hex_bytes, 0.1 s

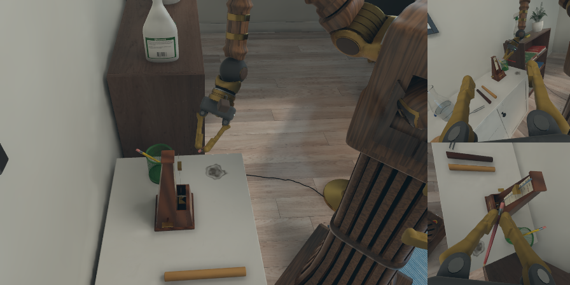R -16 632 659, -36 73 -58, -92 -18 35, 5. L 348 466 336, -78 4 62, 62 -4 78, 100. Camera 837, 1 68 73, 100 -2 0

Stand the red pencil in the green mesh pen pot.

8398D07EB78D8A087FF18800800800800800800000
